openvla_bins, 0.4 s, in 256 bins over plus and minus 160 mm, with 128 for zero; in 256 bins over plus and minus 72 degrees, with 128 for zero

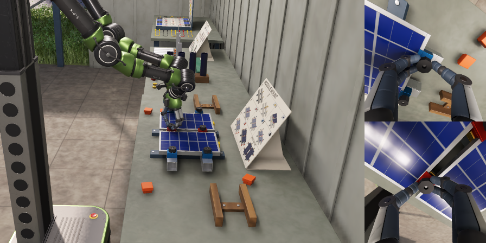R -48 15 1780, -5 92 39, 77 29 -57, 20, tips 0 -19 144, 12 18 145, -12 19 145. L -57 -72 1974, -6 92 39, -40 -38 83, 21, tips 0 20 145, 12 -18 145, -12 -19 145. Base. Camera 845, 5 -91 -41

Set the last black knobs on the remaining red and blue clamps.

129 128 128 124 207 164 11 128 128 128 128 128 128 128 128 128 129 128 128 124 208 164 13 128 128 128 128 128 128 128 128 128 128 128 128
